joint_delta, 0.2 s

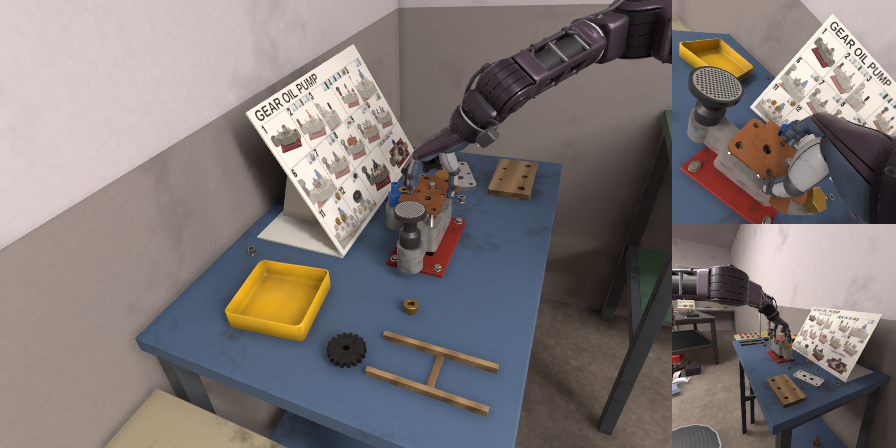R joints 91 59 -100 106 55 -61 67, 551 -240 111, 0 4 -100, 99 -14 0, 53, tips 12 8 105, 20 74 107, 5 73 105, -9 36 47, -18 35 43. Torso joints 679. Base. Camera 493 432 518, 27 -77 -57, -96 -27 -10

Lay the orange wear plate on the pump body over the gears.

R494501503499497505514485t502530493i500493500m500478495r500500500l501499501 B500500500
